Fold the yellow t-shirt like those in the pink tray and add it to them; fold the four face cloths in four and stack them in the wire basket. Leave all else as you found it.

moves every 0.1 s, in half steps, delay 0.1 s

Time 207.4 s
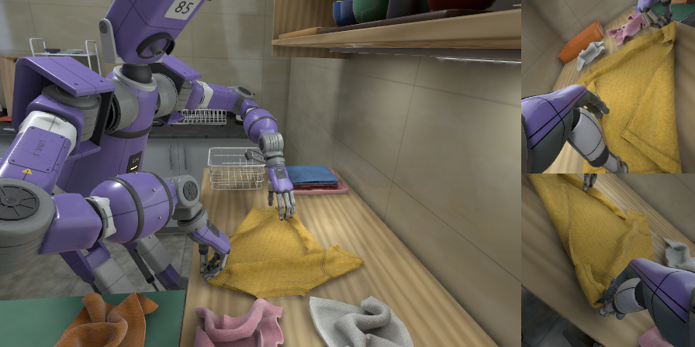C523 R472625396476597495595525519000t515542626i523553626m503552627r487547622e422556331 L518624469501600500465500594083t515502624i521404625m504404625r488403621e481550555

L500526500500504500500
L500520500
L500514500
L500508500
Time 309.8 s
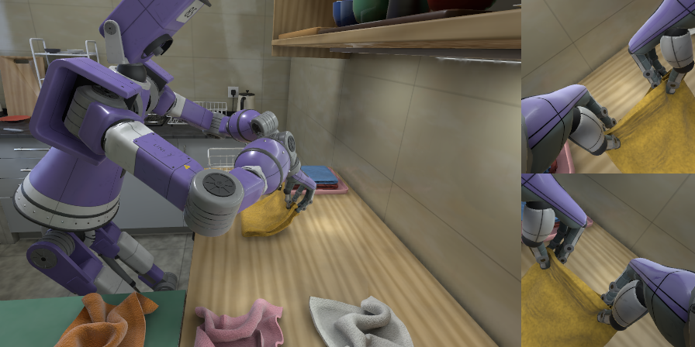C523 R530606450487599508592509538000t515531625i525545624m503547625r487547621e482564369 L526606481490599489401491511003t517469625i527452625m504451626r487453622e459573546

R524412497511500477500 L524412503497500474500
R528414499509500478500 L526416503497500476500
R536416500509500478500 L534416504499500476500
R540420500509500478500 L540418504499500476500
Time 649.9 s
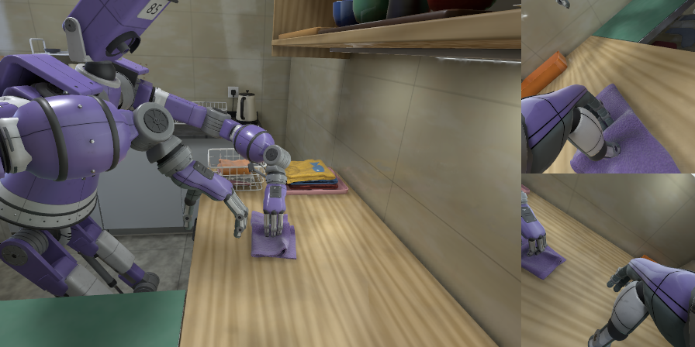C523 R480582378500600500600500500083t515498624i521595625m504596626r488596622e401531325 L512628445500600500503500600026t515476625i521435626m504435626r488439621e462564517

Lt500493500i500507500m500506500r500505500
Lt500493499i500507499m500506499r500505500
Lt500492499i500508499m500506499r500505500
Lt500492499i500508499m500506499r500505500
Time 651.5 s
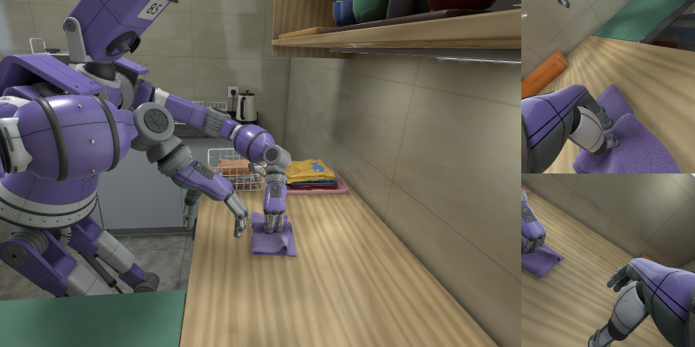C523 R480582378500600500600500500083t515498624i521595625m504596626r488596622e401531325 L512628446500600500503500600003t517467625i522449626m509449625r487453622e462564517

Lt504457477i497526486
Lm496513493
hold
Li497526486
hold
Lm497513493
hold
Lt505456477m499514493
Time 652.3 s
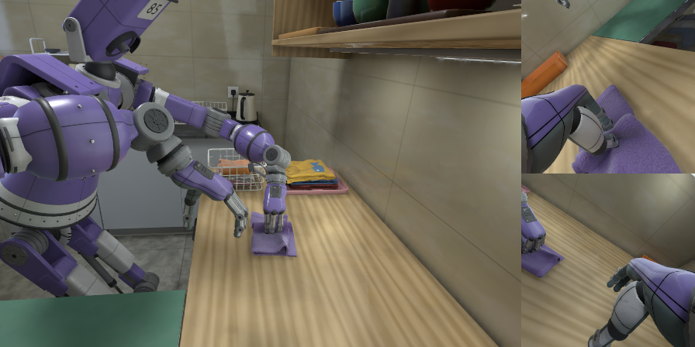C523 R480582378500600500600500500083t515498624i521595625m504596626r488596622e401531325 L512628446500600500503500600003t516467625i521450626m504450625r487453622e462564517

L500498500i497527486
L500490500m503513493
L500480500t505455476i497527485e505482507
L500470500
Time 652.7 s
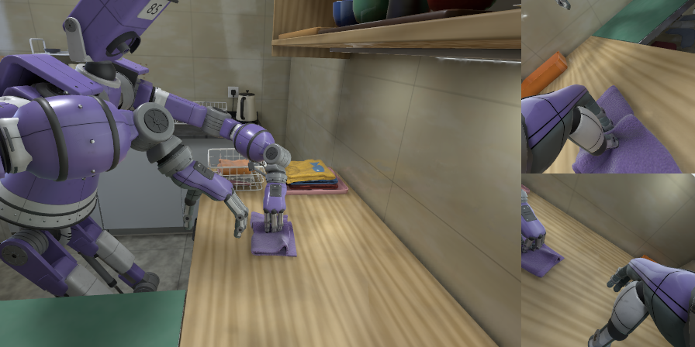C523 R480582378500600500600500500083t515498624i521595625m504596626r488596622e401531325 L512626446500600500503500600002t516468625i521450626m503451625r487453622e462564518

L500460500
L500452500
L500448500
L500450500
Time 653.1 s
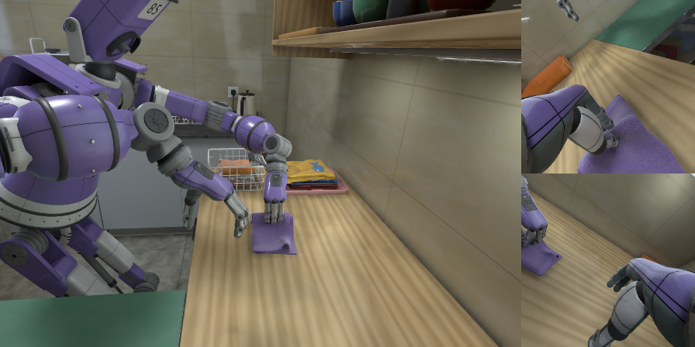C523 R480582378500600500600500500083t515498624i521595625m504596626r488596622e401531325 L512618446500600500503500600002t516467625i521449626m504451626r487453622e463559520

L500450500
L500450500
L500450500
L500450500e507466505
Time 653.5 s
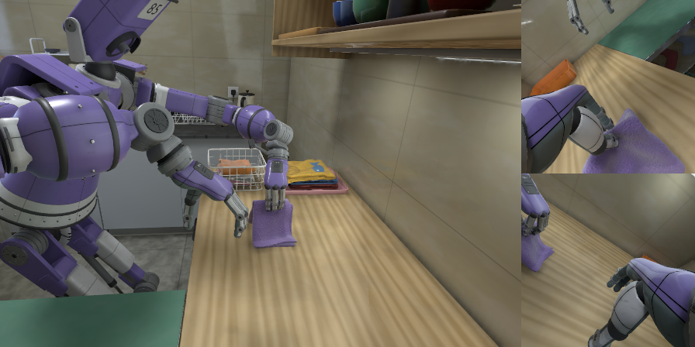C523 R480582378500600500600500500083t515498624i521595625m504596626r488596622e401531325 L512607445500600500503500600002t516467625i521449626m504451626r487453622e464554522

L500450500e507468503
L500450500e505474503
L500456500
L500458500
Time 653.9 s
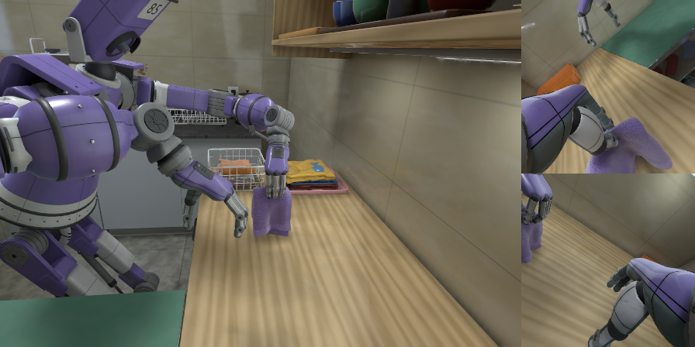C523 R480582378500600500600500500083t515498624i521595625m504596626r488596622e401531325 L512596446500600500503500600002t516467625i521449626m504451626r487453622e465548523

L500466500
L500476500
L500486500
hold
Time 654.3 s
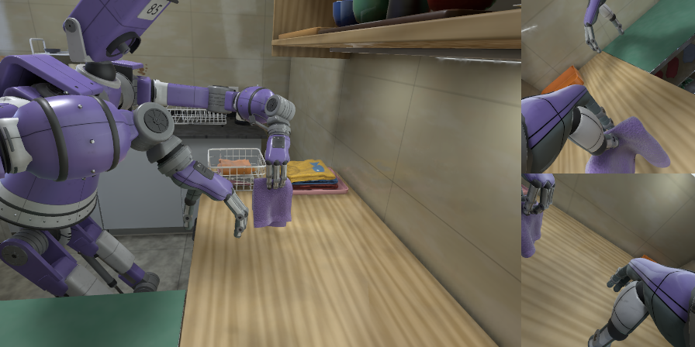C523 R480582378500600500600500500083t515498624i521595625m504596626r488596622e401531325 L512590445500600500503500600002t516467625i521449626m504451626r487453622e466545523

hold
hold
hold
hold
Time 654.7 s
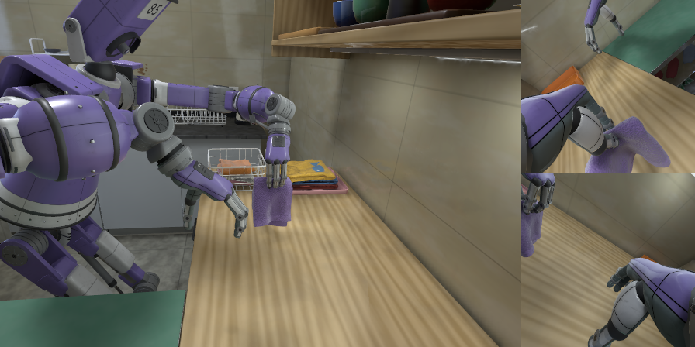C523 R480582378500600500600500500083t515498624i521595625m504596626r488596622e401531325 L512590446500600500503500600002t516467625i521449626m504451626r487453622e466544523

hold
hold
hold
hold
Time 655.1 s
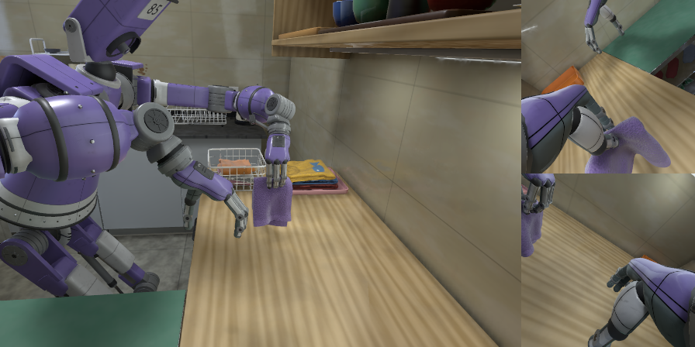C523 R480582378500600500600500500083t515498624i521595625m504596626r488596622e401531325 L512590446500600500503500600002t516467625i521449626m504451626r487453622e466544523

hold
hold
hold
hold
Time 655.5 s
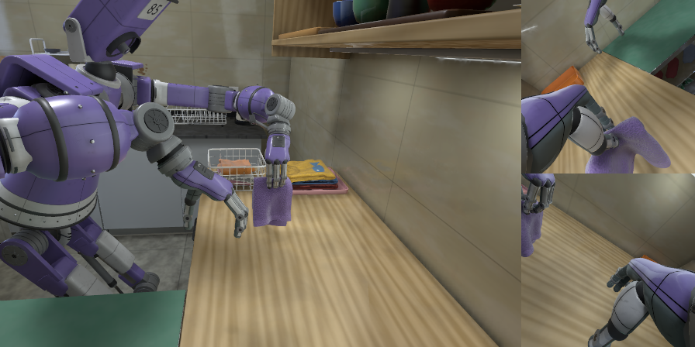C523 R480582378500600500600500500083t515498624i521595625m504596626r488596622e401531325 L512590446500600500503500600002t516467625i521449626m504451626r487453622e466544523

hold
hold
hold
hold
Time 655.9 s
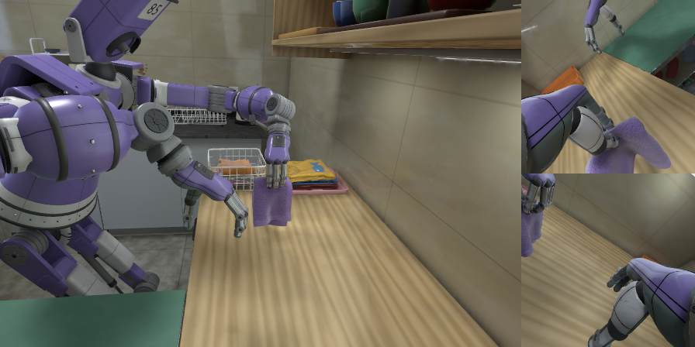C523 R480582378500600500600500500083t515498624i521595625m504596626r488596622e401531325 L512590446500600500503500600002t516467625i521449626m504451626r487453622e466544523

hold
hold
hold
hold
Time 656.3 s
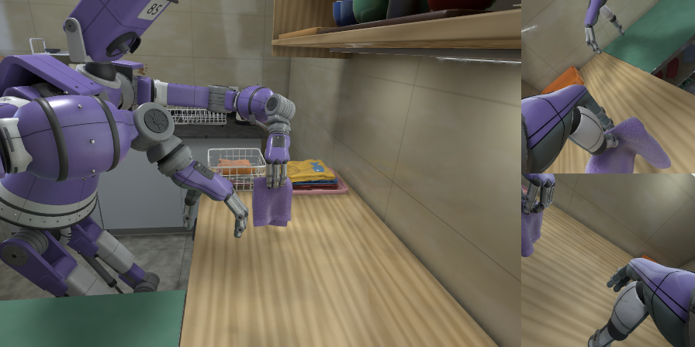C523 R480582378500600500600500500083t515498624i521595625m504596626r488596622e401531325 L512590446500600500503500600002t516467625i521449626m504451626r487453622e466544523

hold
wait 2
L497494507502498500500
L494490515502494500500
L491484522502490502500
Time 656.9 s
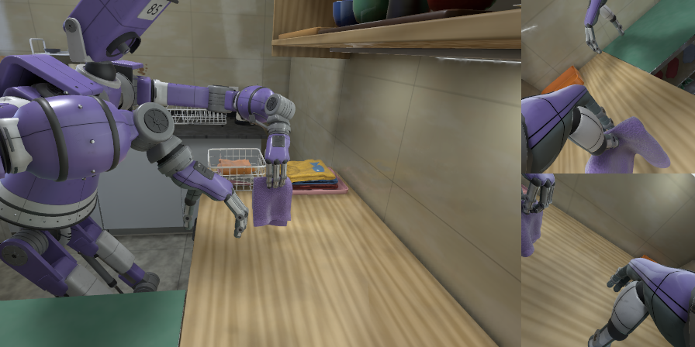C523 R480582378500600500600500500083t515498624i521595625m504596626r488596622e401531325 L511589446500600500503500600002t516467625i521449626m504451626r487453622e465544524

L487482524502486502500
L486478528502484502500
L485476535504482501500m501514492
L482472539504480501500e479472546
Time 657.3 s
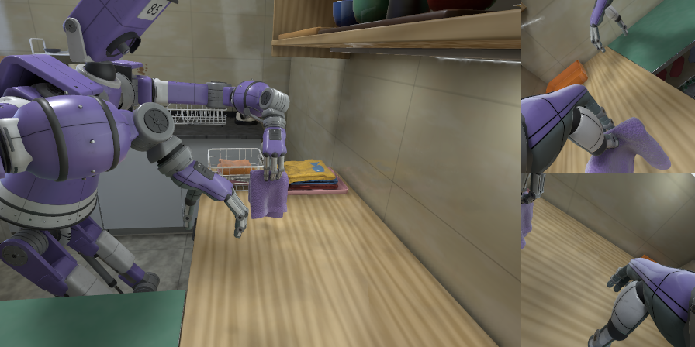C523 R480582378500600500600500500083t515498624i521595625m504596626r488596622e401531325 L509585451499600502493498600003t516467625i521449626m504451626r487453622e463542531

L478472544504478501500e475470548
L475470550504476501500e470472553
L474470555506472501500
L471470561506470501500m500514492
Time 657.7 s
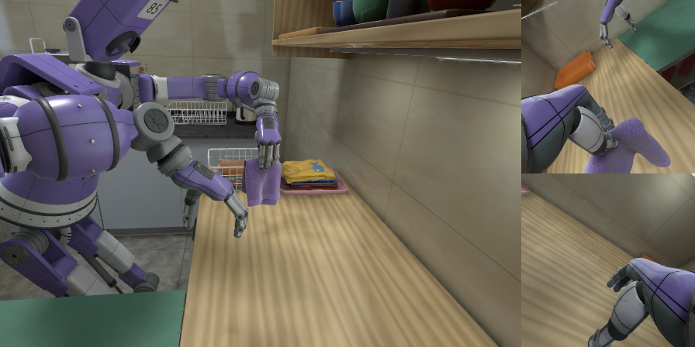C523 R480582378500600500600500500083t515498624i521595625m504596626r488596622e401531325 L504579461498600505477495597003t515468625i521450626m505451626r487453622e458536541

L469472563507470503500
L471480561507470505500
L473484561507470505500
L473486561507468505500
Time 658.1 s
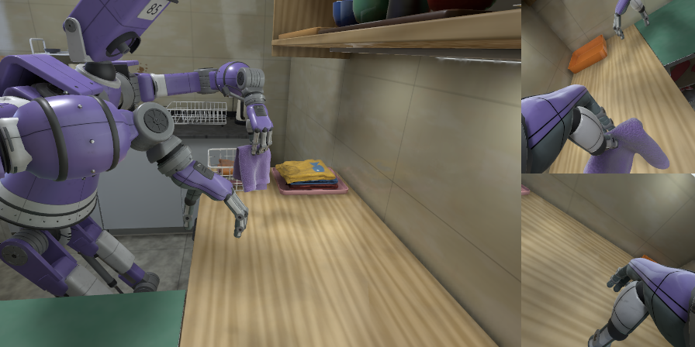C523 R480582378500600500600500500083t515498624i521595625m504596626r488596622e401531325 L498574474495600509456490589003t514468625i521450626m504451626r487453622e449531552

L471486561507468507500e455480539
L471486561507470507500
L473488561507470507500
L473488561507468507500
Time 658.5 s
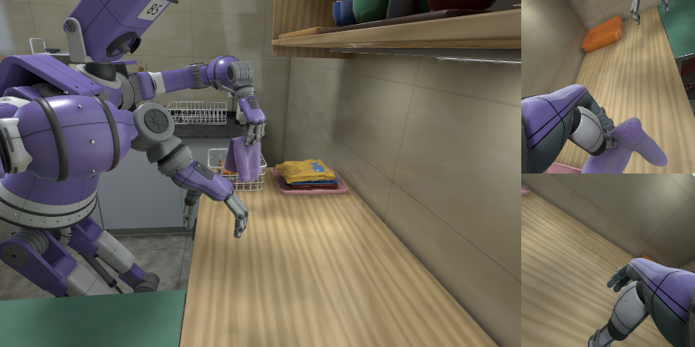C523 R480582378500600500600500500083t515498624i521595625m504596626r488596622e401532325 L492571487489599511438484577003t513468625i521450625m504450626r487453622e440528561

L471490561507470507500
L471492561507470507500
L471494561505470509500
L469494563505468509500
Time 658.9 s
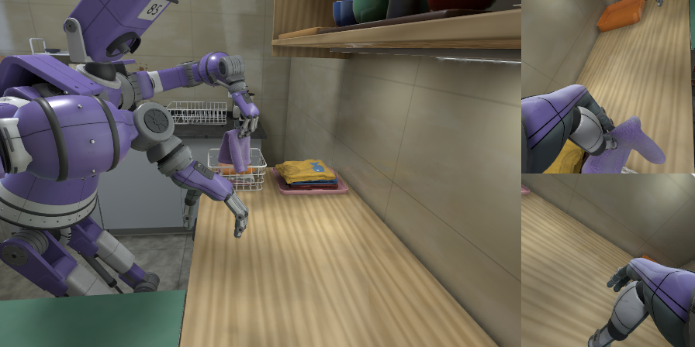C523 R480582378500600500600500500083t515498624i521595625m504596626r488596622e401532325 L485569500482598512423478560003t513468625i521451625m504450626r487453622e430528567

L469496563507470507500
L471498559507470507500
L474498555505468509500
L476500552503468510500
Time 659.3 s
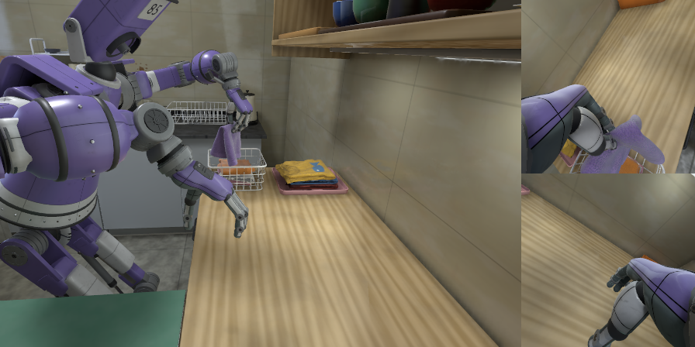C523 R480582378500600500600500500083t515498624i521595625m504596626r488596622e401532325 L478568513474596511413472540003t512468625i521451625m504450626r487453622e420528572

L478502552501470510500
L478502554501470510500
L480502554502470512500
L478502554502470512500
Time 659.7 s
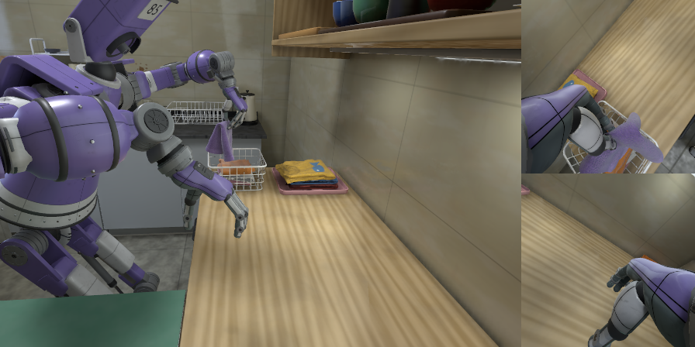C523 R480582378500600500600500500083t515498624i521595625m504596626r488596622e401532325 L473568524465594505408465518002t511468625i521452625m504450626r487453622e412530575

L478504552501470510500
L477504546501470510500
L477504536501472510500
L480506527501474508500
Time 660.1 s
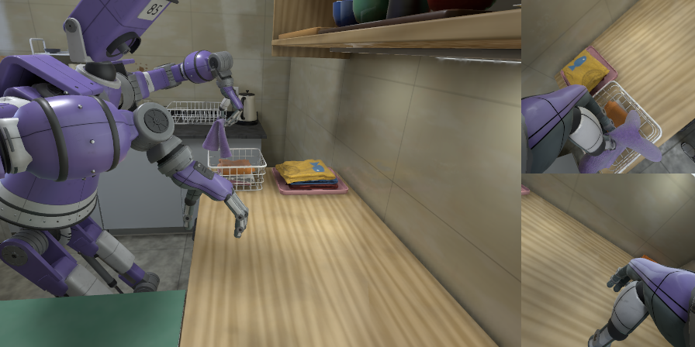C523 R480582378500600500600500500083t515498624i521595625m504596626r488596622e401532325 L468569535458591497409458498002t510468625i521452625m504450626r487453622e405531576

L483506519501478508500
L481506511501482508500
L481508505501486508500
L480516501499492508500
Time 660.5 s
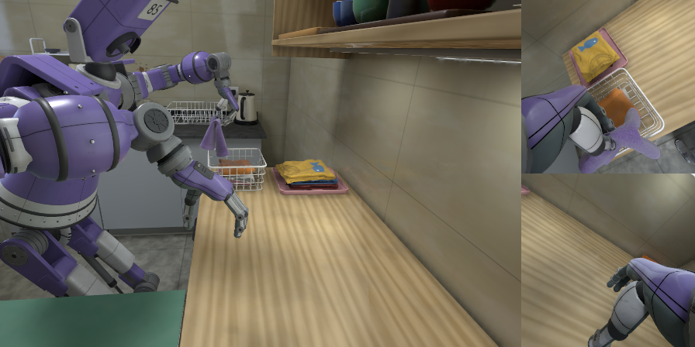C523 R480582378500600500600500500083t515498624i521595625m504596626r488596622e401532325 L464570539454588490414453482002t510468625i521452625m504450626r487453622e401532577

L481524497499496508500
L485524494
L487520494499500504500
hold
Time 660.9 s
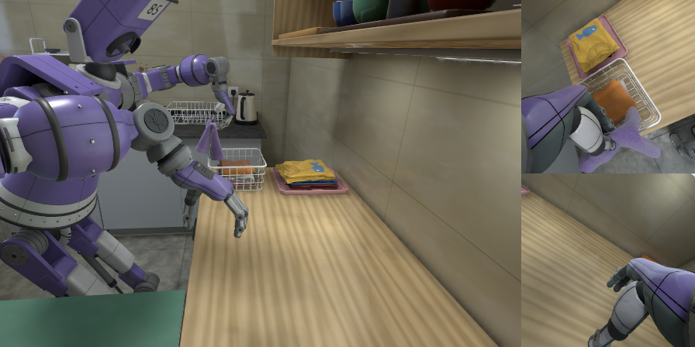C523 R480582378500600500600500500083t515498624i521595625m504596626r488596622e401532325 L460574539450586488417449479002t510468625i521452625m504450626r487453622e399533577

L498504500
hold
hold
hold
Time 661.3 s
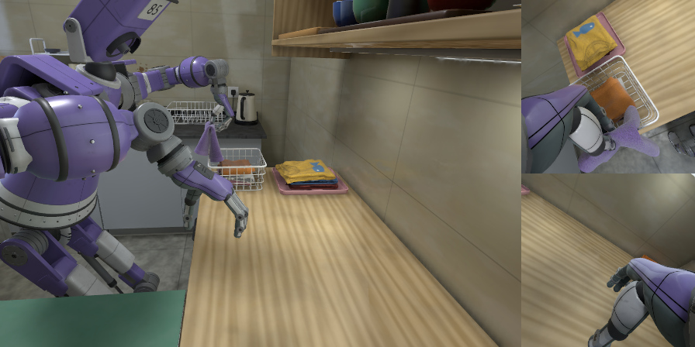C523 R480582378500600500600500500083t515498624i521595625m504596626r488596622e401532325 L459575538449585487417448480002t510468625i521452625m504450626r487453622e399534577

E512500
E539500
E573500
E601500
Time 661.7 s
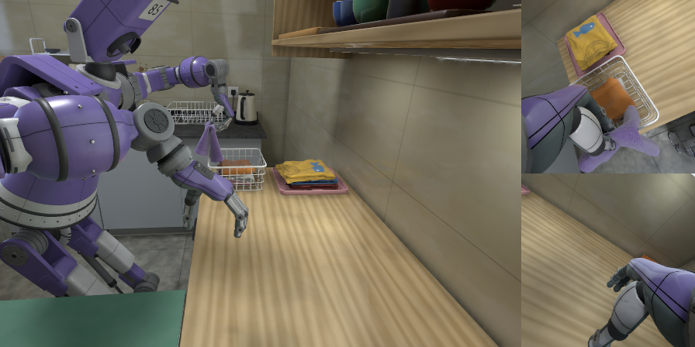C523 R480582378500600500600500500083t515498624i521595625m504596626r488596622e401532325 L459575538449585487417448480002t510468625i521452625m504450626r487453622e399534577

E613500
E605500
E580500
hold
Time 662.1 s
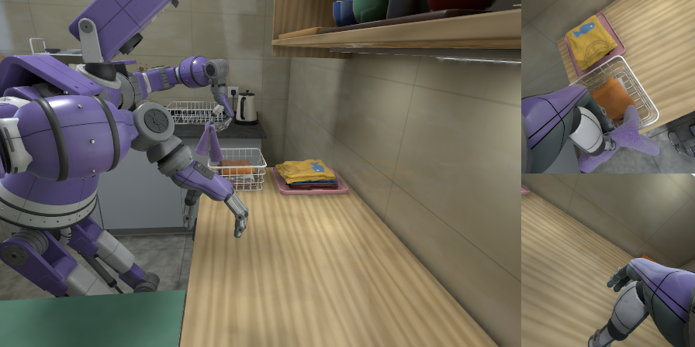C523 R480582378500600500600500500083t515498624i521595625m504596626r488596622e401532325 L459575538449585487417448480002t510468625i521452625m504450626r487453622e399534577

hold
hold
hold
hold
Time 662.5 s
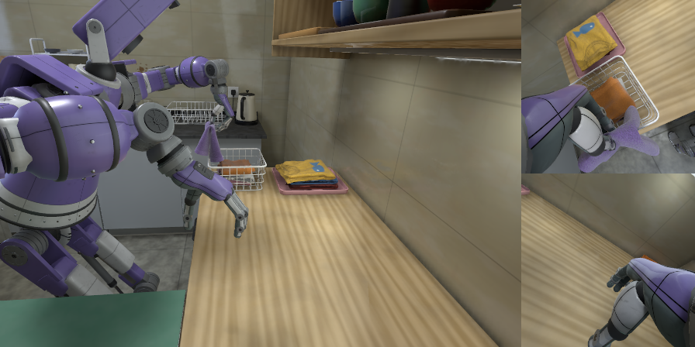C523 R480582378500600500600500500083t515498624i521595625m504596626r488596622e401532325 L459575538449585487417448480002t510468625i521452625m504450626r487453622e399534577

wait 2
L496498498
L492494498
L488492498
L484492496
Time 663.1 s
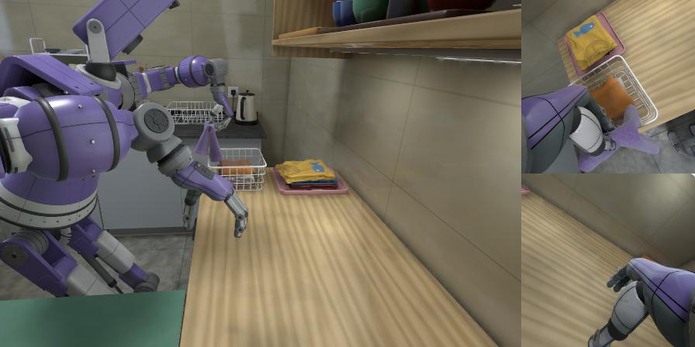C523 R480582378500600500600500500083t515498624i521595625m504596626r488596622e401532325 L457574538449585488417448479002t510468625i521452625m504450626r487453622e398534577

L482492495
L480492496
L474492493
L470494493
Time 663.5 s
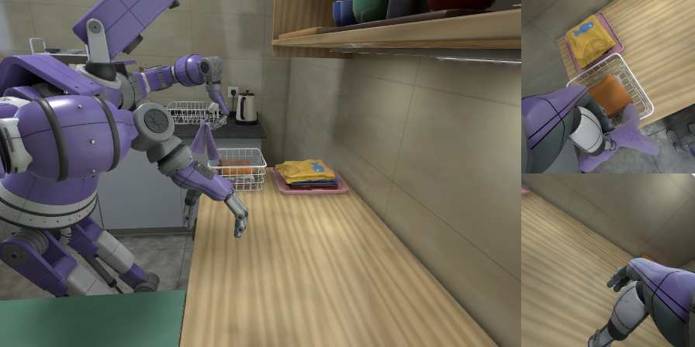C523 R480582378500600500600500500083t515498624i521595625m504596626r488596622e401532325 L453573537449585487417448479002t510468625i521452625m504450626r487453622e395534577

L466498491
L465502492
L464506491
L464510491
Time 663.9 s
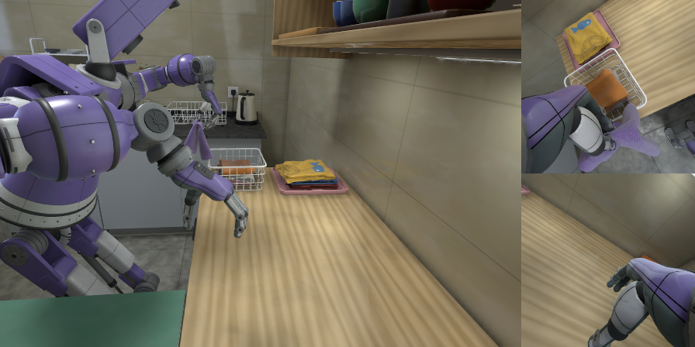C523 R480582378500600500600500500083t515498624i521595625m504596626r488596622e401532325 L446573535449585488417448479002t510468625i521452625m504450626r487453622e390534577

Re501500498 L473520492e474514497
L482530495
L492536498
L497538501
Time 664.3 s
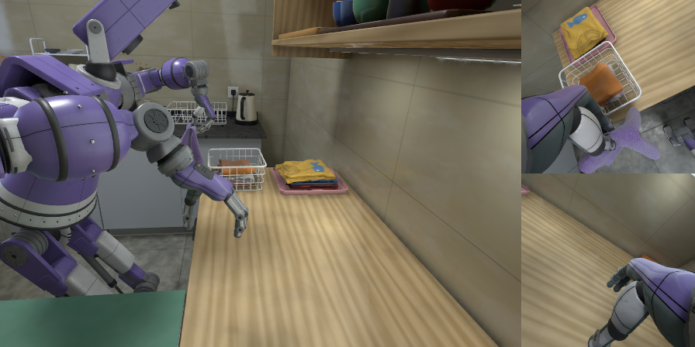C523 R480582378500600500600500500083t515498624i521595625m504596626r488596622e401532325 L441579534449585487417448480002t510468625i521452625m504450626r487453622e383537577

L511534504501500498500
L524528506
L533520507500500496500
L536514509
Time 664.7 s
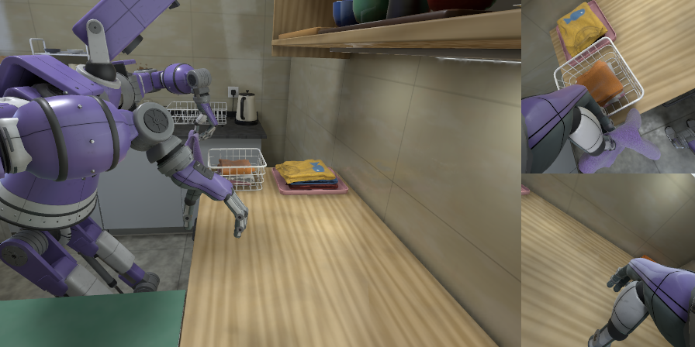C523 R480582378500600500600500500083t515498624i521595625m504596626r488596622e401532325 L444585535450586488417448479002t510468625i521452625m504450626r487453622e384537577

L538508509
L538506509501500498500
L536506509502500496500
L538506509502500496500
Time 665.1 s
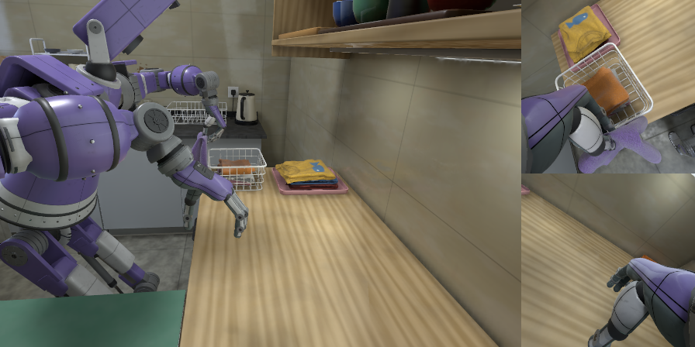C523 R480582378500600500600500500083t515498624i521595625m504596626r488596622e401532325 L453587537452587488416450479002t510468625i521452625m504450626r487453622e391536577

L538506509500500496500
L538506509500500496500
L538506509502500496500
L536506509502500496500
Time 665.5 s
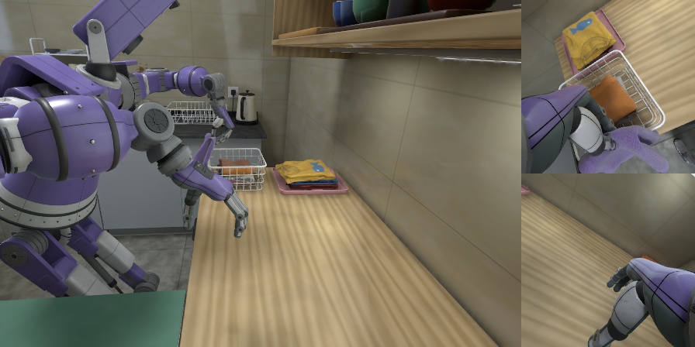C523 R480582378500600500600500500083t515498624i521595625m504596626r488596622e401532325 L460588539454588489415452479002t510468624i521452625m504450626r487453622e395535577

L536508509501498494500
L534508509
L532508508500500496500
L530510507503500495500
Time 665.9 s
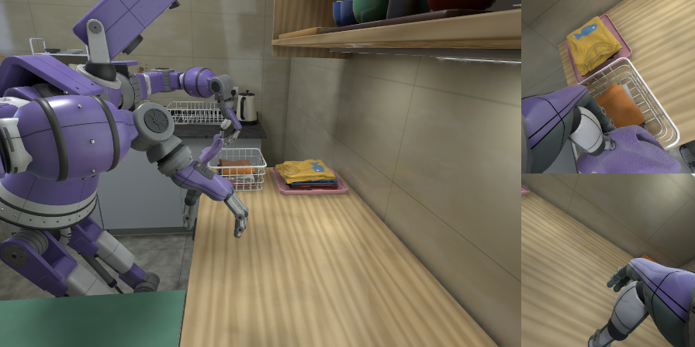C523 R480582378500600500600500500083t515498624i521595625m504596626r488596622e401532325 L468590541456589489413455478002t510468624i521452625m504450626r487453622e401535577

L526510507503500495500
L522508505501500494500e512494500
L518508505501500494500e507492499
L516508504
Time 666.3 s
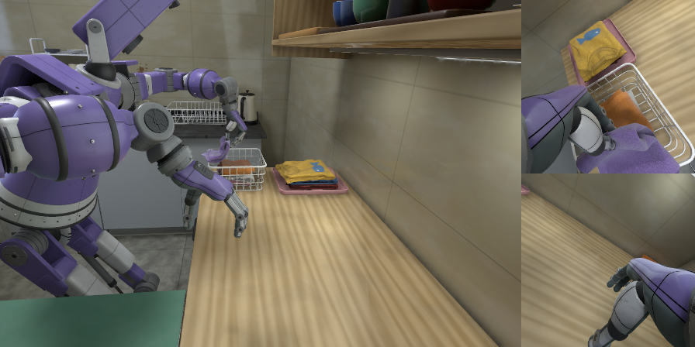C523 R480582378500600500600500500083t515498624i521595625m504596626r488596622e401531325 L474592542460591490412459478002t510468624i521452625m504450626r487453622e404535577

L512508502500500496500
L509504500
L504502502
hold
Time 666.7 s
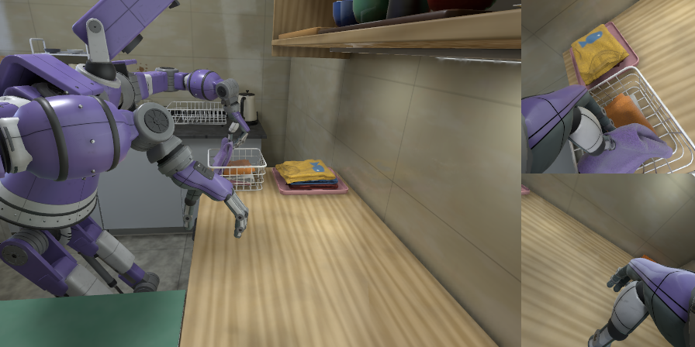C523 R480582378500600500600500500083t515498624i521595625m504596626r488596622e401531325 L476593543462592490411461478002t510468624i521452625m504449626r487453622e405535576

hold
hold
hold
hold
